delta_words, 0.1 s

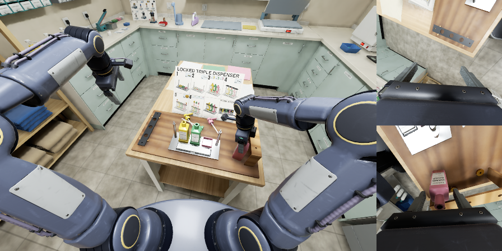R 258 545 343, 21 97 -12, 47 0 88, 70. L -295 345 489, -7 93 36, 2 36 -93, 110. Base. Camera 673, 0 77 64, 100 0 0

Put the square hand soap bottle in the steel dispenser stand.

R right 4 down 14 near 2 tipaway 0 L right 0 B500500500
